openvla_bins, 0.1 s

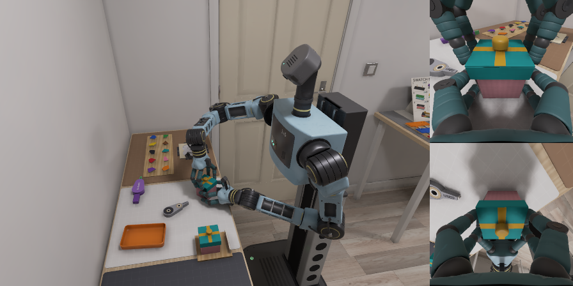R -43 171 1187, 16 90 41, 62 -41 67, 68, tips 19 -41 131, 19 43 131, -19 43 131, -19 -42 131. L -24 218 1201, -74 -4 67, 63 -41 66, 77, tips 18 47 131, 19 -46 131, -19 -47 131, -19 46 131. Base. Camera 841, -1 -85 -52

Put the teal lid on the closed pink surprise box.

128 128 128 128 128 128 122 128 128 128 128 128 128 128 128 128 128 128 128 131 127 124 128 128 128 206 128 128 128 128 128 128 128 128 128 128 128 128 128 128 128
